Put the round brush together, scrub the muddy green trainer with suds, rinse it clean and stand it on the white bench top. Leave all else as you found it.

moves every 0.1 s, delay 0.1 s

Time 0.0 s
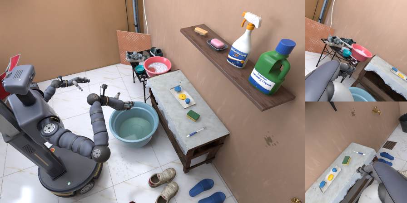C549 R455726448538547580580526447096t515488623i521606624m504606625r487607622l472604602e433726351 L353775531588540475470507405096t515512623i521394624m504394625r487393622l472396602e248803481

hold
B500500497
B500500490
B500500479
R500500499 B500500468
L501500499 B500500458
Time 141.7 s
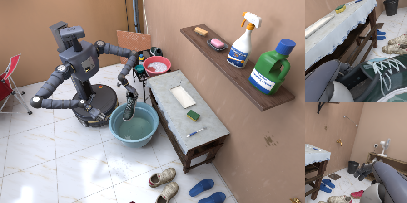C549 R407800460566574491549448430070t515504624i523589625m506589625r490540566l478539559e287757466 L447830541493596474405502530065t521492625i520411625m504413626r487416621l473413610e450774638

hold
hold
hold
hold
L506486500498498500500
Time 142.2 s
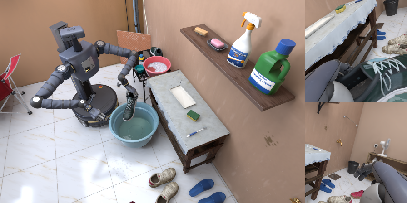C549 R407800460566574491549448430070t515504624i523589625m506589625r490540566l478539559e287757466 L447830541493596474405502530065t521492625i520411625m504413626r487416621l473413610e450774638

L512472500498495500500
L518459499498493500500
L520453498498492500500e505477499
L522450499497491500500e504475497
L522449499497491500500e503476497
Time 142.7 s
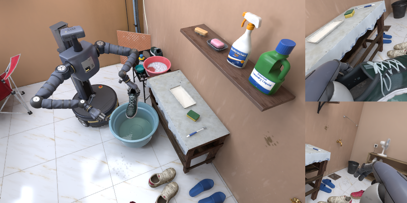C549 R407800460566574491549448430070t515504624i523589625m506589625r490540566l478539559e286757466 L455813540496596471402502520065t521492625i520411625m504413626r487416621l473413610e452764638

L522450499497491500500e502477495
L524451498497491500500e502478496
L528454498497490500500e501478493
L533458498497490499500
L540466498497489499500
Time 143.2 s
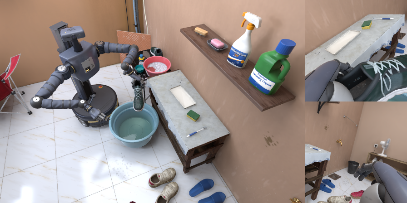C549 R407800460566574491549448430070t515504624i523589625m506589625r490540566l478539559e286757466 L469788539502594467400502502065t521492625i520411625m504413626r487416621l473413610e453753636

L545476498497489499500
L550485497497490499500
L552493497497490499500
L553498496497490500500e498496482
L553501496497490500500
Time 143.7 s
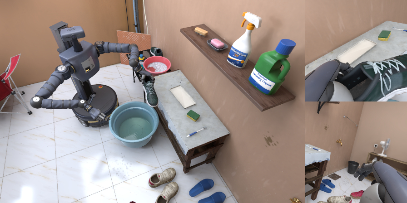C549 R407800460566574491549448430070t515504624i523589625m506589625r490540566l478539559e286757466 L495779538508593464401502483065t521492625i520411625m504413626r487416621l473413610e452750628

L553500496497491499500
L552502497497491498500
L549508497497491498500
L543516497498492499500
L527528497498495499500
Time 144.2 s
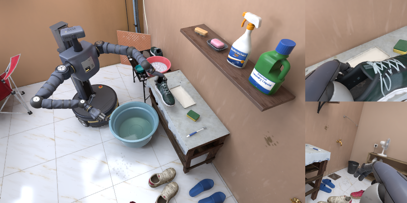C549 R407800460566575491549448430070t515504624i523589625m506589625r490540566l478539559e287757466 L522782536514592463406501467065t521492625i520411625m504413626r487416621l473413610e448750612

L511536498
L503534500
L501525501
L500515500e501505501
L499509500
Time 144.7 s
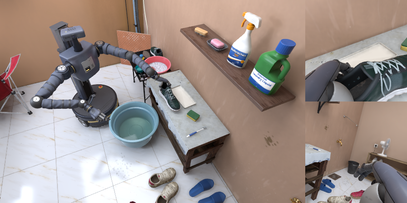C549 R407800460566574491549448430070t515504624i523589625m506589625r490540566l478539559e287757466 L527798535516591462407501464064t521492625i520411625m504413626r487416621l473413610e447758610

L499504500
hold
hold
hold
hold
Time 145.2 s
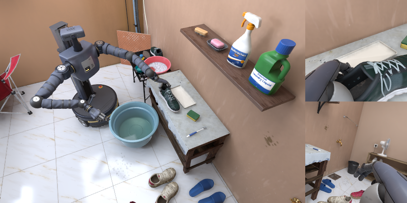C549 R407800460566574491549448430070t515504624i523589625m506589625r490540566l478539559e287756466 L527799535516591462407502465065t521492625i520411625m504413626r488416621l473413610e447758610

L501502501500499500500t499461491i501523498m500516497r500505500
Lt499486499i500508500m500505499r500502500
Lt500501500i500499500m500499500r500499500
Lt500501500i500497500m500497500r500497500l500498499
Lt500501500i500496500m500496501r500496500l500496499
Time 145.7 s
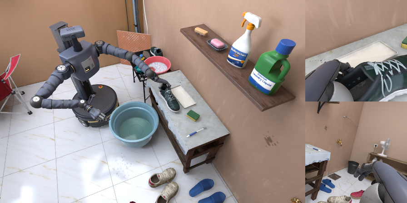C549 R407800460566574491549448430070t515504624i523589625m506589625r490540566l478539559e287756466 L527799535517591463407502464070t521496624i520410625m504412626r488415621l473413610e447758609

Lt500501500i500496500m500496500r500496500l500495498
Lt498511499i500489500m500488500r500489500l499490496
Lt495518498m500483499r500482501l499486494
Lt495514498i501493499m500487499r500486501
Lt496505500i501496499m500495499r500493500
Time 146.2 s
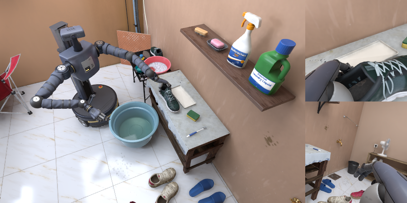C549 R407800461566574491549448430070t515504624i523589625m506589625r490540566l478539559e287756466 L527799535517591462407502464096t518510623i520397625m504396626r487399622l473403606e447758610

L499498500t498497501i501499500m500502500
L498490503r500501500
L497480507m500502500
L495471511i500501500
L494466513
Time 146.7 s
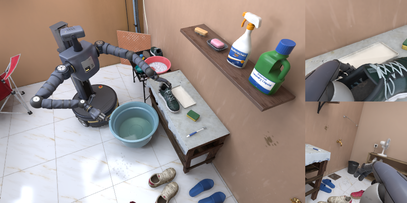C549 R407800460566574491549448430070t515504624i523589625m506589625r490540566l478539559e287756466 L526794537517591462407502464096t515510624i521396625m504397625r487396622l472397603e449755614

L493463514
L492463515e505482520
L486465515e505482522
L478467515
L468472514
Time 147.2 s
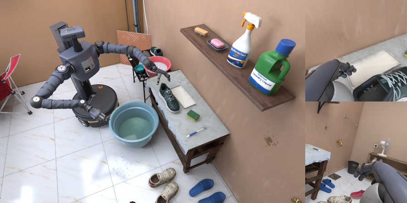C549 R407800460566574491549448430070t515504624i523589625m506589625r490540566l478539559e286757466 L521775545517591462407502464096t515510624i521397625m504397625r487396622l472397603e452747626

L463479513
L465484511
L471488508
L483494504
hold
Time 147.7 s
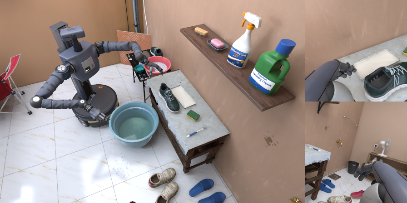C549 R407800460566574491549448430070t515504624i523589625m506589625r490540566l478539559e286757466 L504765551517591462407503463096t515510624i521397625m504397625r487396622l472397603e453745636

hold
L500501500
hold
hold
hold
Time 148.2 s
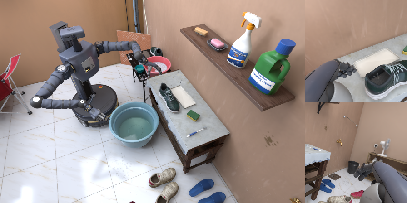C549 R407800460566574491549448430070t515504624i523589625m506589625r490540566l478539559e287757466 L503766551517591462407502464096t515510624i521397625m504397625r487396622l472397603e453745636

hold
hold
hold
hold
hold
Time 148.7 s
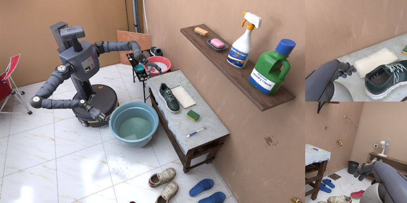C549 R407800460566574491549448430070t515504624i523589625m506589625r490540566l478539559e287757466 L504766551517591462407502464096t515510624i521397625m504397625r487396622l472397603e453745636

hold
hold
hold
hold
hold
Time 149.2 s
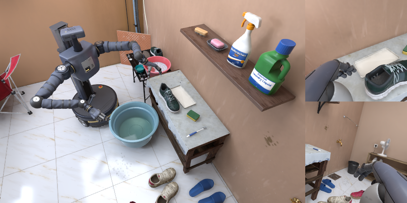C549 R407800460566574491549448430070t515504624i523589625m506589625r490540566l478539559e287757466 L504766551517591462407502464096t515510624i521397625m504397625r487396622l472397603e453745636

done
